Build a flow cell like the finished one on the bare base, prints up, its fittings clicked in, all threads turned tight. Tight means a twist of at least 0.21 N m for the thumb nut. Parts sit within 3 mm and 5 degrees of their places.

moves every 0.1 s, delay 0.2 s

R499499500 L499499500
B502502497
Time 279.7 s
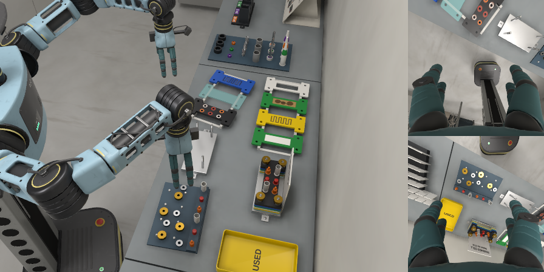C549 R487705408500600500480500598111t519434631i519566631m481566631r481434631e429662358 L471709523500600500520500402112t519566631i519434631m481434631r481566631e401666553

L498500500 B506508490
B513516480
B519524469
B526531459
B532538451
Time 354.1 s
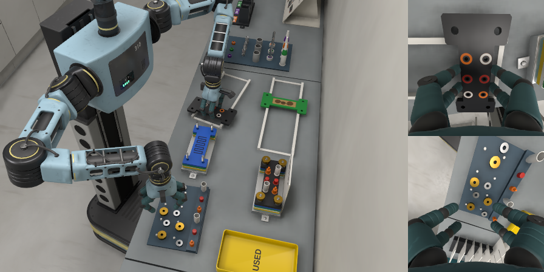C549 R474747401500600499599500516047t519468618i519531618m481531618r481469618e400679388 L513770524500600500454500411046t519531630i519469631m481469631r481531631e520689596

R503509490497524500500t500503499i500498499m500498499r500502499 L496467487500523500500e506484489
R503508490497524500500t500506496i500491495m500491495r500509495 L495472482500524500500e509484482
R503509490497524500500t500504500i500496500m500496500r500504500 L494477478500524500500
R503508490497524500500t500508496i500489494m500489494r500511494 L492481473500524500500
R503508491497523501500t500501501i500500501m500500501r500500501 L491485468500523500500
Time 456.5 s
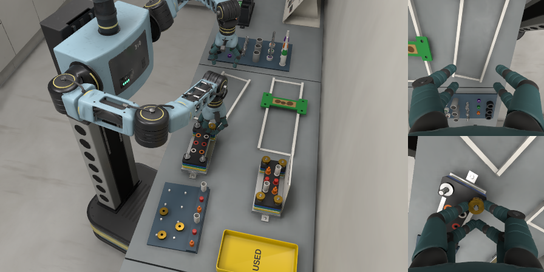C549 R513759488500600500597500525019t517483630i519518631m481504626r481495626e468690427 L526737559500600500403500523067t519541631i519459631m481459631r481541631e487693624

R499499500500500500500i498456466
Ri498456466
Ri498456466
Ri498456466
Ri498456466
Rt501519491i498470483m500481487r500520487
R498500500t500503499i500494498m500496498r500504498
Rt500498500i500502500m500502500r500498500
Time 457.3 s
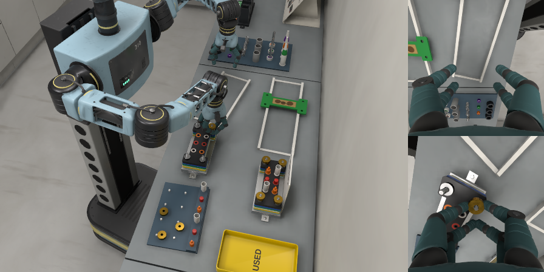C549 R513759488500600500596500527019t517482630i519518631m481504626r481495626e468690427 L526737559500600500403500523067t519541631i519459631m481459631r481541631e487693624

R498501499t500497500i500504500m500503500r500496500
Rt500497500i500503500m500503500
R499500499i500502500r500498500
R499496499500499500500t501500500
R499486500500496500500t501500501m500509503r500491503
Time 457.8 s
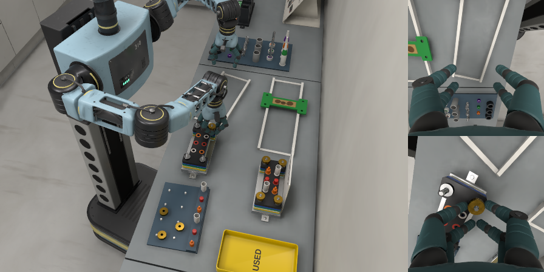C549 R513759488500600500597500525027t517478630i519522631m481508626r481491626e468690427 L526737559500600500403500523067t519541631i519459631m481459631r481541631e487693624

R498475499500492500500t501499501i500501500m500511504r500489504
R497467497500486500500m500511503r500489503
R495466493500481500500t501499500m500508502r500493502
R493469489500478500500r500495501
R490475484500476500500t501497500i500502500m500505501r500495501
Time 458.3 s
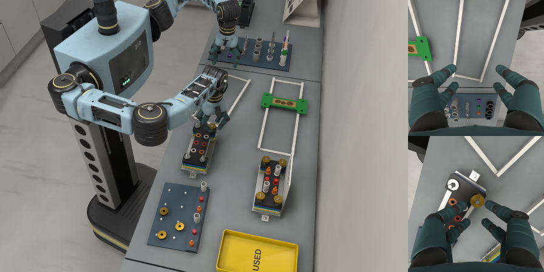C549 R512751487500600500594500535029t518477631i519523631m481519630r481480630e467687426 L526737559500600500403500523067t519541631i519459631m481459631r481541631e487693624

R488481480500476500500
R486487475500476500500i500502500e487492480
R484494471500477500500
R481500467500477500500
R479506463500477500500
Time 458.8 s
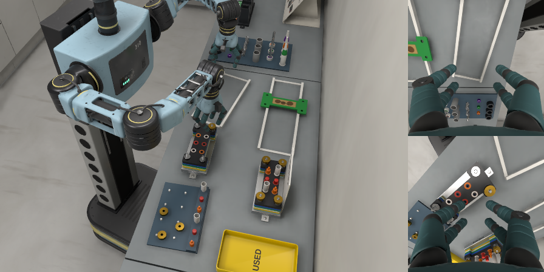C549 R509742480501600501576499565034t519474631i519525631m481525631r481475631e463683419 L526737559500600500403500523067t519541631i519459631m481459631r481541631e487693624

R478509461499477501500
R478511460499477501500
R478511459499477501500
R477511459500476500500e467503474
R477511459500476500500
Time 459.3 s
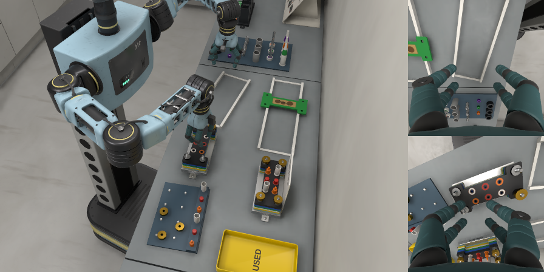C549 R500745464501600500550499587035t519474631i519525631m481525631r481475631e453683406 L526737559500600500403500523067t519541631i519459631m481459631r481541631e487693624

R477511459499476500500
R477511460499477501500
R478511460499477501500
R478511460500477500500
R478511459500477500500
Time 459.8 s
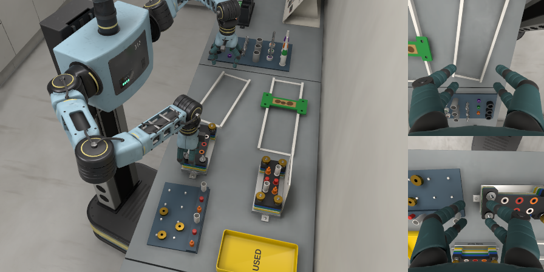C549 R491750447500600500518500598035t519474631i519525631m481525631r481475631e437685395 L526736559500600500403500523067t519541631i519459631m481459631r481541631e487693624

R477511459499476500500
R477511459499476500500e462502490
R477511460499476500500e462501492
R478512460499477500500e463501495
R479513462499477500500
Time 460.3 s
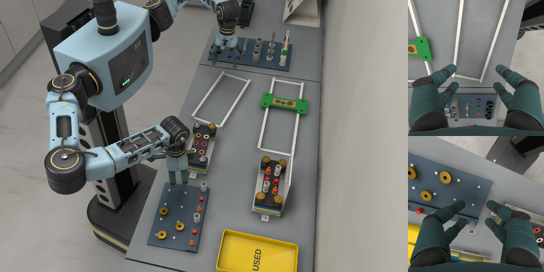C549 R482755430500600501483500599035t519474631i519525631m481525631r481475631e420688389 L526736559500600500403500523067t519541631i519459631m481459631r481541631e487693624

R481515467500478500500
R485517474500479500500
R491520484499482500500
R495522492499485500500
R498520497499489500500
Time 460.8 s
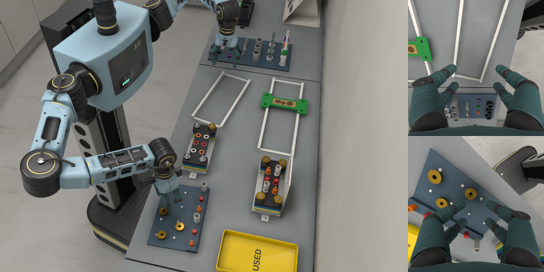C549 R475761415500600501453500588035t519474631i519525631m481525631r481475631e406689388 L526736559500600500403500523067t519541631i519459631m481459631r481541631e487692624

R499515500500493500500
hold
hold
R499500500
R499500500
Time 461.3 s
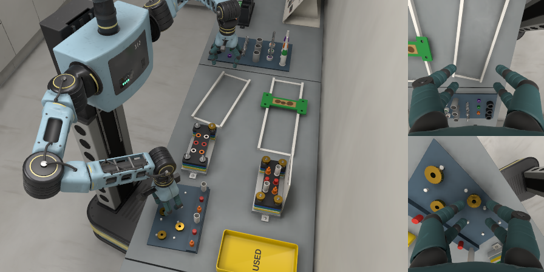C549 R474768414500600500442500581035t519474631i519525631m481525631r481475631e406691388 L526736559500600500403500523067t519541631i519459631m481459631r481541631e487692624

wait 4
R500500501
hold
hold
R499499501
hold
hold
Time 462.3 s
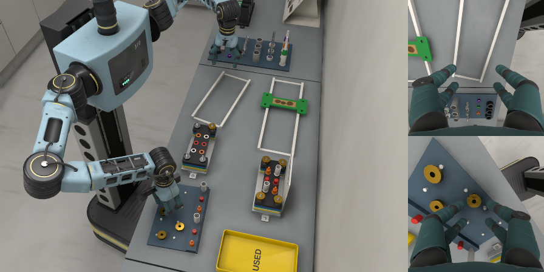C549 R474768414500600500442500581035t519474631i519525631m481525631r481475631e406691388 L526736559500600500403500523067t519541631i519459631m481459631r481541631e487692624

hold
R499500500
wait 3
R501506499
R502512498
R502516498
R501514499
hold
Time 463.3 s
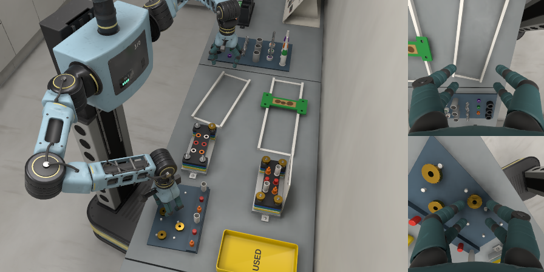C549 R475771414500600500442500581035t519474631i519525631m481525631r481475631e407692388 L526736559500600500403500523067t519541631i519459631m481459631r481541631e487692624

hold
hold
Rt500506500i500494500m500494500r500505500
Rt500502500i500498500m500498500r500502500
R499500500t500504499i500493498m500493498r500507498
Rt500505500i500495500m500495500r500504500
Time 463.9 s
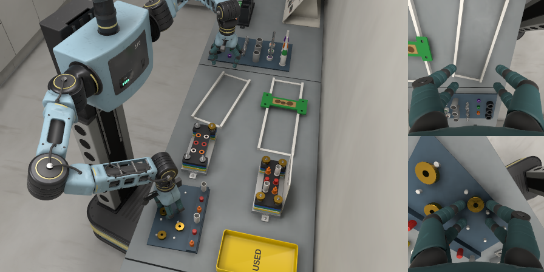C549 R475774414500600500442500581032t519476631i519524631m481524631r481476631e408693388 L526736559500600500403500523067t519541631i519459631m481459631r481541631e487692624

Rt500504500
Rt500498501i500502501m500497501r500503501
Rm500497501r500503501
Rt500501500i500499500m500499500r500502500
Rt500506498i500493498m500496498r500504498
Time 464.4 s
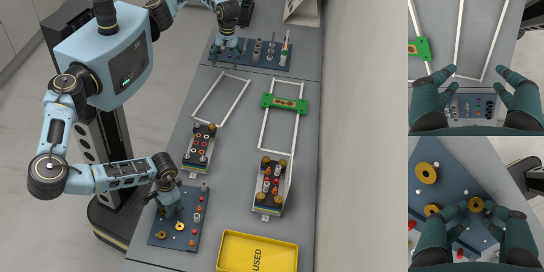C549 R475774414500600500442500581025t519479631i519521631m481517631r481481631e408693388 L526736559500600500403500523067t519541631i519459631m481459631r481541631e487692624

Rt500508498i500489497m500493497r500507497
Rt500501500i500498500m500498500r500501500
Rt500504499i500493498m500496499r500504499
Rt500505498i500491497m500495499r500504499
Rt500506498r500505498
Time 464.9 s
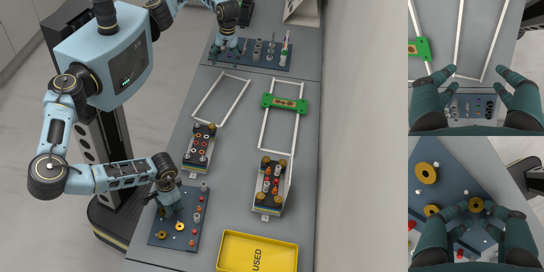C549 R475774414500600500442500581023t519480631i519520631m481512629r481487629e408693388 L526736559500600500403500523067t519541631i519459631m481459631r481541631e487692624

Rr500504499
Rr500502500
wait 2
R500491501500496500500
R501482504500491500500
R504474509500485500500
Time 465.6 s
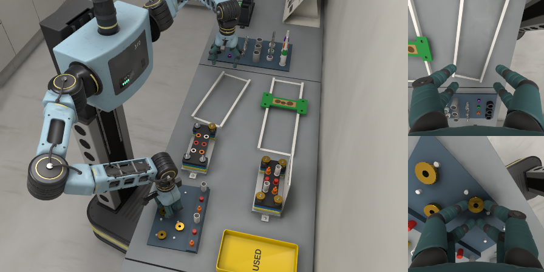C549 R475774414500600500442500581022t519481631i519519631m481507629r481492629e408693388 L526736559500600500403500523067t519541631i519459631m481459631r481541631e487692624

R508472516499480500500e512490500
R512474523499477500500e520491501
R516477528500476500500e526491502
R519481533500476500500e532494504
R520483536500477500500e537494506
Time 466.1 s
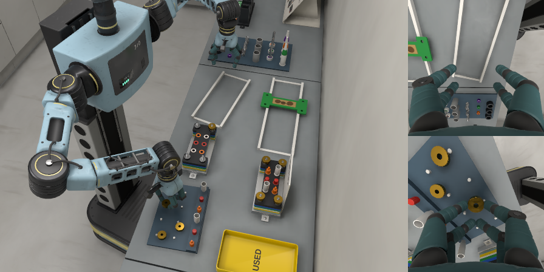C549 R478765418500600500426500567022t519481631i519519631m481507629r481492629e410690388 L526736559500600500403500523067t519541631i519459631m481459631r481541631e487693624

R521485538500477500500e538494508
R521485538501476500500e538494510
R521485537501476500500e536494511
R521485537501476500500e536494513
R520485538500477499500
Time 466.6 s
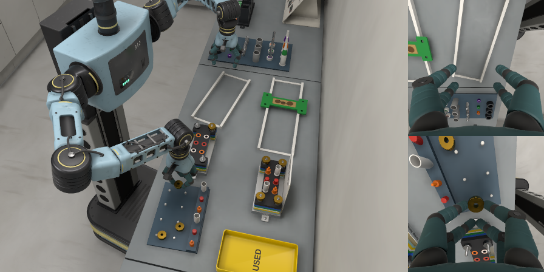C549 R486757433500600499408500538022t519481631i519519631m481507629r481492629e425687390 L526736559500600500403500523067t519541631i519459631m481459631r481541631e487693624

R521485538500477499500
R521484538500476499500
R520485536500477500500
R518488532500479500500
R514493527501481500500
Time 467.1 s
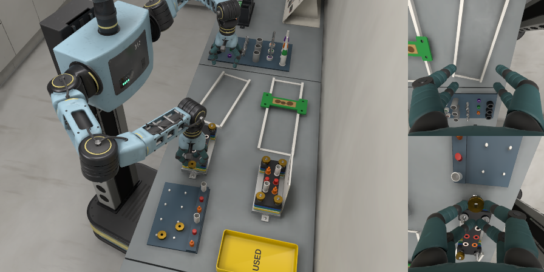C549 R496751449500600499400500504022t519481631i519519631m481507629r481492629e441685397 L526736559500600500403500523067t519541631i519459631m481459631r481541631e487693624

R509500518501484499500
R504507510501487499500
R501511504500491499500
R500512501500493500500
R499509500e502500502
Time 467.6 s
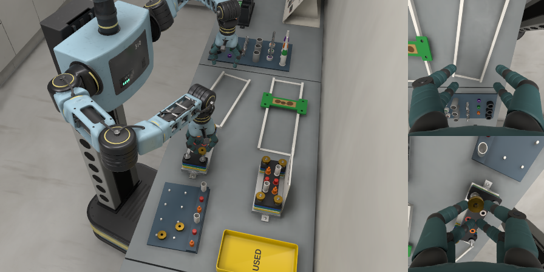C549 R502749459500600500403500477022t519481631i519519631m481507629r481492629e450685404 L526737559500600500403500523067t519541631i519459631m481459631r481541631e487693624

Re501498501
R498501500500500499500
hold
hold
hold
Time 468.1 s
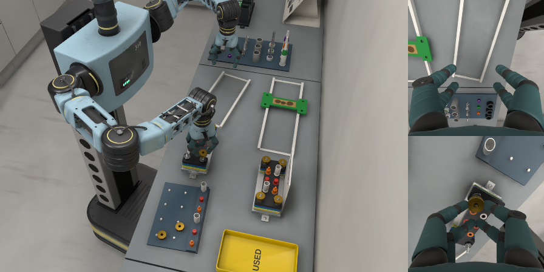C549 R502753460500600500404500471022t519481631i519519631m481507629r481492629e451685404 L526736559500600500403500523067t519541631i519459631m481459631r481541631e487693624

hold
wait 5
R499501499
R498502498
R498504498
R498506499
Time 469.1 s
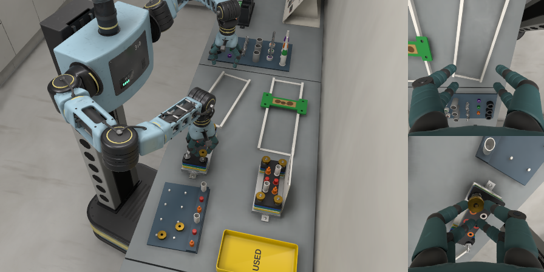C549 R502753460500600500404500472022t519481631i519519631m481507629r481492629e450685404 L526737559500600500403500523067t519541631i519459631m481459631r481541631e487693624

R499509500
R499511500500501500500
R500508500500507500500
R501505500500514500500
R502502500500520500500
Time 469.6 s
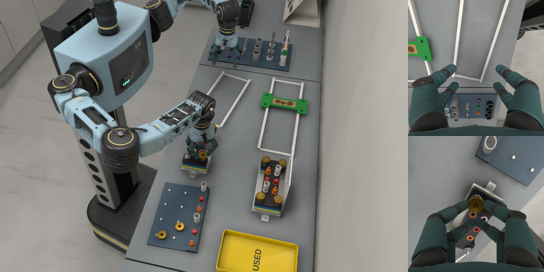C549 R502756460500600500404500472022t519481631i519519631m481507629r481492629e451687404 L526737559500600500403500523067t519541631i519459631m481459631r481541631e487693624

R502501500500522500500
R502500500500522499500
R502500499500522499500
R502500499500522500500
R502500499500521500500
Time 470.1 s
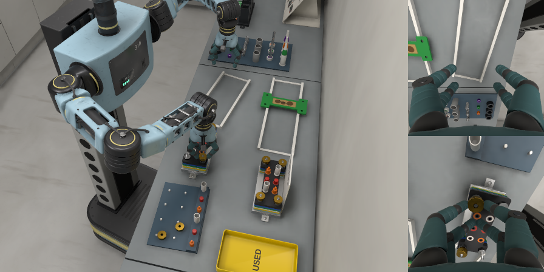C549 R503757460500600500400500500022t519481631i519519631m481507629r481492629e451688405 L526737559500600500403500523067t519541631i519459631m481459631r481541631e487693624

R501500499500515500500
hold
hold
hold
hold
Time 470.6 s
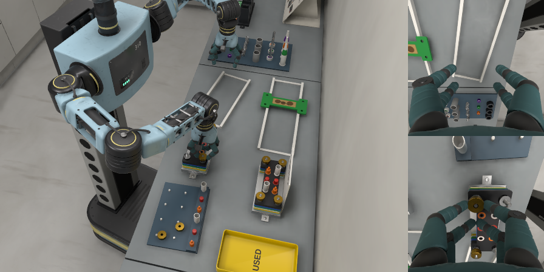C549 R504757460500600500403500523022t519481631i519519631m481507629r481492629e452689405 L526737559500600500403500523067t519541631i519459631m481459631r481541631e487693624

Rt500502500i500495499
Rt500499500i500501500
Rt500498500i500502500m500502500r500498500
Rt500496500i500504500m500505500r500495500
Rt500496500i500504500m500505500r500495500
Rt500498500i500502500m500508501r500492501
Rt500501500m500510502r500491502
Rt500501500m500510502r500491502
R502500505
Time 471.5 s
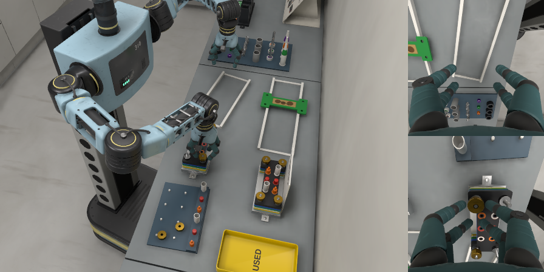C549 R504758459500600500403500523031t519476631i519524631m481514629r481485629e452689405 L526737559500600500403500523067t519541631i519459631m481459631r481541631e487693624

R508500513m500504501r500496501
R504500519
R491500520m500502500e508498508
R480500504r500499500e494497494
R477499477e478494479
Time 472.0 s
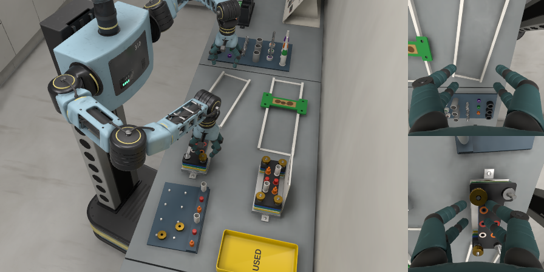C549 R506758464500600500403500523030t519477631i519524631m481522631r481477631e454689408 L526737559500600500403500523067t519541631i519459631m481459631r481541631e487693624

R479500452
R481500438
R490501442t501509499
R511499458t500504499
R524499489t500501500r500509499
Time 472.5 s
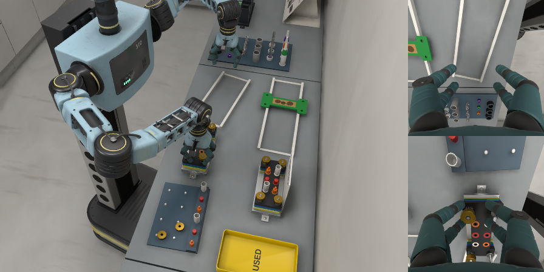C549 R499758452501600500402501522032t519475631i519524631m481524631r481469632e446688400 L526737560500600500403500523067t519541631i519459631m481459631r481541631e487693624

R528499523t500499500r500503499
R523500549r500501500e538501529
R518500561e541500535
R506500556m500490499
R485500542501501499500m500495499
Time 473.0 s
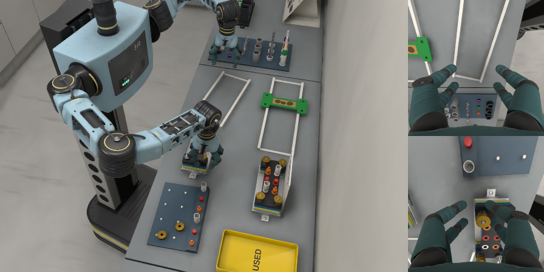C549 R507758453500600500403500522031t519476631i519524631m481530632r481477631e448689403 L526736559500600500403500523067t519541631i519459631m481459631r481541631e487693624

R473500512i500491499m500498500
R470500478i500496500
R476499451i500499500
R480500438e457496467
R490500443t501509499
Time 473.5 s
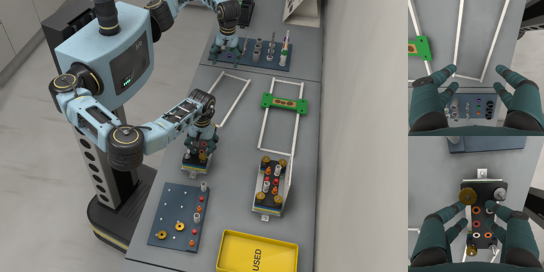C549 R502758462501600500403501523035t518471632i519523631m481523631r481476631e453688406 L526737560500600500403500523067t519541631i519459631m481459631r481541631e487693624

R511500458
R524500488t500501500r500509498
R528500522r500504499
R523500548r500501500
R517500562e541500535
